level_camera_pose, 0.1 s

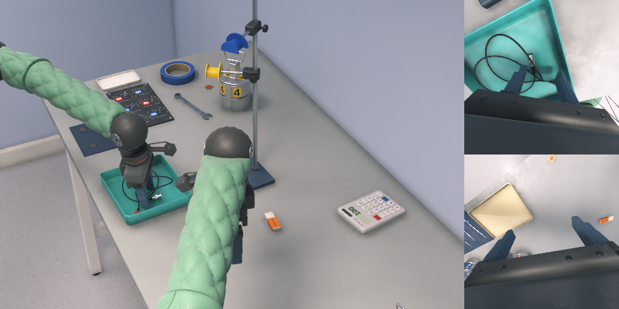R -22 992 1042, 0 100 0, -18 0 98, 110. L -239 1204 1420, 11 99 5, -11 6 -99, 55. Camera 2044, -1 60 80, 100 2 0
R494748511500600500482500598110 L440801605511599505489506401055

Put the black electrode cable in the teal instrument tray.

L440794605
